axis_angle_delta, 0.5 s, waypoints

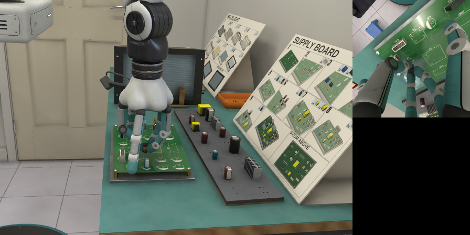R 427 -271 56, 2 2 -100, 100 0 2, 7, tips 0 -12 145, 90 -29 145, 6 9 146, -7 9 146, -100 -33 140. Base. Camera 366 -926 376, 17 92 -36, 99 -16 7

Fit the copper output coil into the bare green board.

position: -0.2 -0.1 -0.7; rotation: -0.76 0.47 0.46 0.4; gripper: 0.0; thumb: 0.0 1.9 -1.2; index: -0.1 0.0 0.0; middle: -1.0 -1.4 -1.1; ring: 1.0 -1.3 -1.1; little: 0.0 0.0 0.0
base: 0.0 0.0 0.0
